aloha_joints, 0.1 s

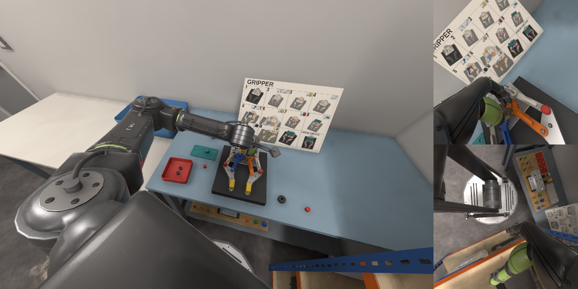R joints -63 8 -1 140 0 -80 -43, 1 -251 756, -43 -49 -76, 48 59 -65, 96, tips 15 -12 123, 21 106 124, 4 106 125, -13 107 122, -28 104 102. L joints 73 43 -89 117 37 -78 81, 477 129 925, 0 -1 -100, -100 -2 0, 7, tips 15 -33 124, 24 -56 125, 7 -55 125, -10 -43 56, -22 -42 51. Torso joints 458. Base. Head 33 49. Camera 85 43 1424, 55 36 -76, 55 -84 0
[1.277, 0.743, -1.560, 2.043, 0.650, -1.366, 1.421, 0.08, 0.015, -0.033, 0.124, 0.024, -0.056, 0.125, 0.007, -0.055, 0.125, -0.010, -0.043, 0.056, -0.022, -0.042, 0.051, -1.106, 0.133, -0.025, 2.451, 0.008, -1.402, -0.747, 1.00, 0.015, -0.012, 0.123, 0.021, 0.106, 0.124, 0.004, 0.106, 0.125, -0.013, 0.107, 0.122, -0.028, 0.104, 0.102, 0.458, 0.000, 0.000, 0.000, 0.578, 0.857]

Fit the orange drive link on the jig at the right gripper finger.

[1.272, 0.743, -1.562, 2.044, 0.643, -1.365, 1.424, 0.00, 0.016, -0.043, 0.122, 0.022, -0.049, 0.123, 0.006, -0.053, 0.124, -0.011, -0.043, 0.055, -0.022, -0.042, 0.051, -1.106, 0.133, -0.024, 2.451, 0.009, -1.402, -0.747, 1.00, 0.015, -0.012, 0.123, 0.021, 0.106, 0.124, 0.004, 0.106, 0.125, -0.013, 0.107, 0.122, -0.028, 0.104, 0.102, 0.458, 0.000, 0.000, 0.000, 0.577, 0.856]
